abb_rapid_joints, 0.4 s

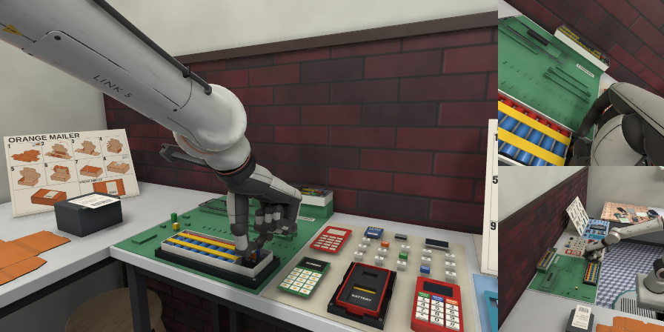R joints -1 -8 125 -15 31 3, 569 17 29, 1 0 -100, 100 -8 1, 0, tips 24 52 154, 26 80 157, 10 64 89, -14 61 79, -32 60 72. Torso joints 291. Base. Camera 97 -271 309, 83 53 -20, 53 -85 -3
MoveAbsJ [-0.9,-8.5,124.8,-15.2,30.6,3.4], vmax, fine, tool0;
g_MoveTo 0.0;
Set_thumb [24.3,51.9,154.4];
Set_index [26.0,80.0,156.9];
Set_middle [9.6,64.3,88.9];
Set_ring [-14.3,61.1,79.3];
Set_little [-31.6,59.9,72.2];
Set_torso [291.5];
Set_base [0.0,0.0,0.0];

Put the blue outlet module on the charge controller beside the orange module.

MoveAbsJ [1.7,-10.0,123.3,-8.9,35.1,-9.2], vmax, fine, tool0;
g_MoveTo 3.6;
Set_thumb [24.3,49.0,154.7];
Set_index [25.0,83.0,156.9];
Set_middle [9.6,62.3,93.9];
Set_ring [-14.3,60.1,81.3];
Set_little [-31.6,58.9,74.2];
